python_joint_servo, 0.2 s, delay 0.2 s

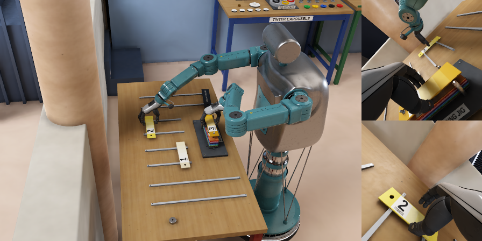R joints 87 12 -93 48 59 -52 48, 705 -124 41, 0 0 -100, 100 0 0, 51, tips 15 14 124, 21 80 125, 4 80 126. L joints 93 13 -96 123 47 -100 108, 401 -3 100, 0 1 -100, -100 0 0, 40, tips 15 -19 124, 21 -73 125, 5 -74 125. Torso joints 297. Base. Camera 822 1532 1333, -13 -78 -61, -99 15 2
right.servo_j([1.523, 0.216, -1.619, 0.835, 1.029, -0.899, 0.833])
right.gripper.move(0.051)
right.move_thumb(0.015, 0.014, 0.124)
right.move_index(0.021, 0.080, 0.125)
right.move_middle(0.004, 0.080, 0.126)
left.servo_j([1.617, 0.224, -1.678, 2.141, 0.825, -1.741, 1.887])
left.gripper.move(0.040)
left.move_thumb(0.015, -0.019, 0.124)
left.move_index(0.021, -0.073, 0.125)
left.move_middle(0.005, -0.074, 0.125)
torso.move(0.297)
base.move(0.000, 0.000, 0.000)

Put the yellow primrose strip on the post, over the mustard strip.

right.servo_j([1.510, 0.208, -1.619, 0.817, 1.024, -0.886, 0.830])
right.move_index(0.021, 0.079, 0.125)
left.servo_j([1.604, 0.224, -1.692, 2.137, 0.806, -1.733, 1.890])
left.gripper.move(0.025)
left.move_thumb(0.016, -0.035, 0.121)
left.move_index(0.021, -0.063, 0.123)
left.move_middle(0.004, -0.069, 0.124)
